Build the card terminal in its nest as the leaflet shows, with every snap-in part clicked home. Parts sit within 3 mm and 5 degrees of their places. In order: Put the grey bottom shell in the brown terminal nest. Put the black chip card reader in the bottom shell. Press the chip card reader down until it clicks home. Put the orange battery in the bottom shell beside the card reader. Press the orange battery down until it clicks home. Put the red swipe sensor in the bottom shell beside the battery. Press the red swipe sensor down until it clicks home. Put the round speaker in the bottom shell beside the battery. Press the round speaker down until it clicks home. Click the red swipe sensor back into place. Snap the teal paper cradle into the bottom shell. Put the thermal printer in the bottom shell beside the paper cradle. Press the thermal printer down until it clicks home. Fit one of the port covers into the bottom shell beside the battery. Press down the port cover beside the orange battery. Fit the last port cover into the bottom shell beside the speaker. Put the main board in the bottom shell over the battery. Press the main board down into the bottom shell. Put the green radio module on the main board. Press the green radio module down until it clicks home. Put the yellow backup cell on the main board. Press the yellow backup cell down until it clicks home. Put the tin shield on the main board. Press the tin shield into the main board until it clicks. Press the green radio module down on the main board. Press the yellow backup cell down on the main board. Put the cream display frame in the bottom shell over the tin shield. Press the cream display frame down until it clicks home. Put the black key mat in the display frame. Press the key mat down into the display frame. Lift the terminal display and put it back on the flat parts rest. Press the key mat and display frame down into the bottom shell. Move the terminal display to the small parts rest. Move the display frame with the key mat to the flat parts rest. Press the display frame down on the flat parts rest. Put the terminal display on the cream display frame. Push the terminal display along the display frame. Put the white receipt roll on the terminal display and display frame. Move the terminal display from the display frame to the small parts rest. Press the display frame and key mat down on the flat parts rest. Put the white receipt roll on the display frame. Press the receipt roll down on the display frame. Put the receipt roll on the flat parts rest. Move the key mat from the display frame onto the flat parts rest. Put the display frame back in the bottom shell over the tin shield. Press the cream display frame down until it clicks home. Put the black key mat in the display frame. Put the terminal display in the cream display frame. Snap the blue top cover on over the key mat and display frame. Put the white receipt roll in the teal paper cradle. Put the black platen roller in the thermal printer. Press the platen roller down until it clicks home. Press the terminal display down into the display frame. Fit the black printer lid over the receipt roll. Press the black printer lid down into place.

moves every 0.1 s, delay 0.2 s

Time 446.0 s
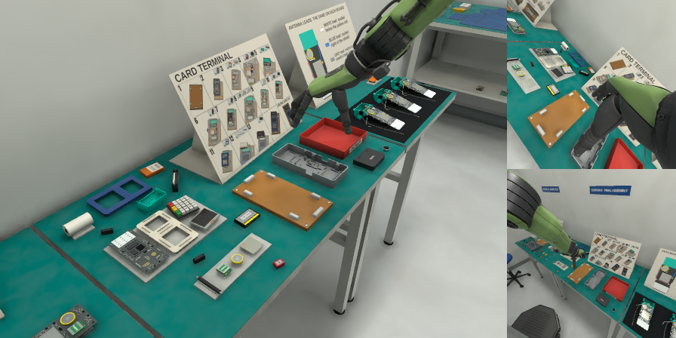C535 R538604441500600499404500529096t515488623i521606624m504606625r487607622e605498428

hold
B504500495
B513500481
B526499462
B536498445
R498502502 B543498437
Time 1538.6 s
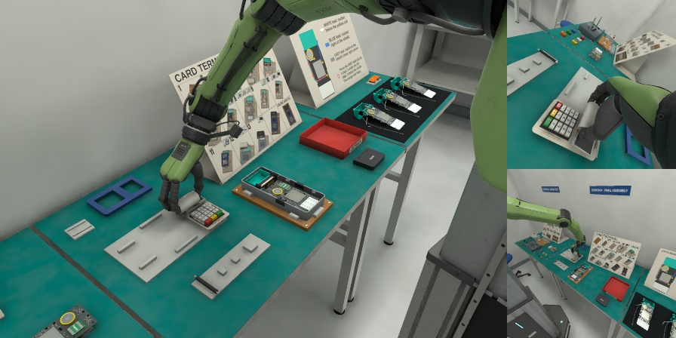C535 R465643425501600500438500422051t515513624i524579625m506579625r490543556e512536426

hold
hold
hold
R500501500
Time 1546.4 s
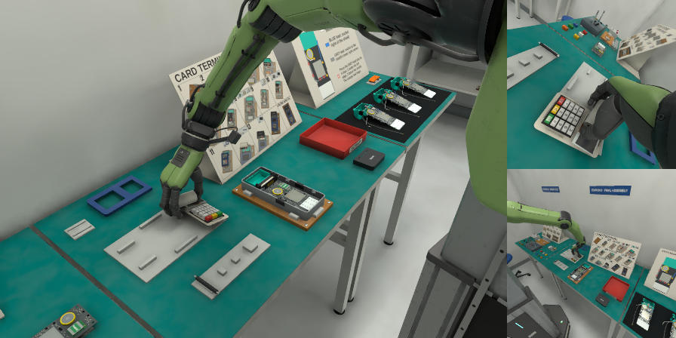C535 R465647425502600503438504422047t515515624i524577625m506577625r490540566e511539427

Rt498506500
R499501499499499501500
R499497499497496502500
R497494497496494502500t498507499
R493496490497496502500
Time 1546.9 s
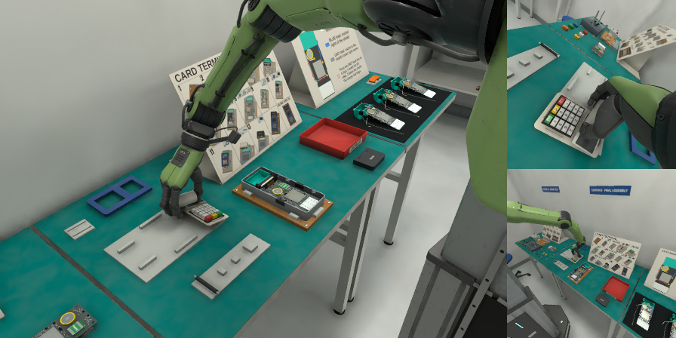C535 R465647425502600503438503421046t515516625i524577625m506577625r490540566e511539427

R490498482t500502499
R488499477
R488500477500502500500t500499500
R488503477500505500500
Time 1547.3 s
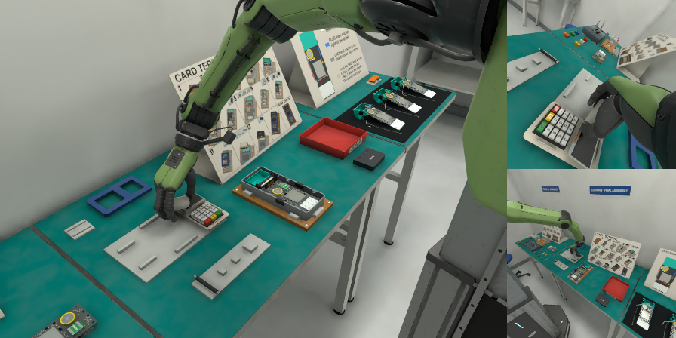C535 R461646420500600499442500418042t514521624i524577625m506578625r490540566e509539426

R488505480500507501500t501498500
R489506483500508502500t501498500
R492506488500508502500t501497500r500501500
R496504494500505501500
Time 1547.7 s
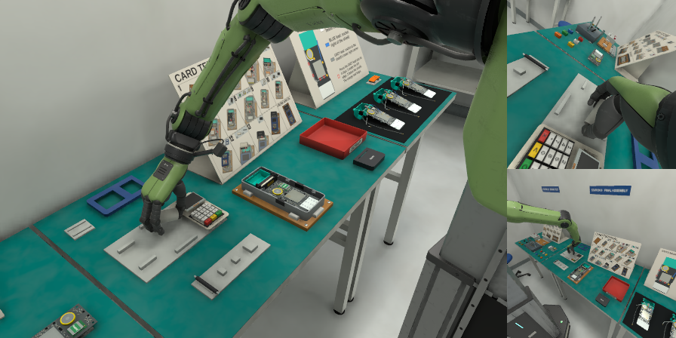C535 R456647411500600499437499423044t514519624i524577625m506578625r490540566e507538425

R499502498
hold
R500500500500500500500r500499500
hold
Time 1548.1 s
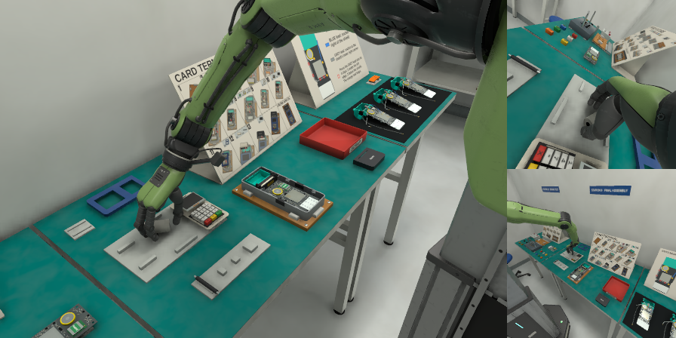C535 R455648409498600499432498427046t515517624i524577625m506577625r490541566e508540425

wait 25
R500496500e500496500
R500488500e500488500
R501479500e499479500
R501473499e497474500
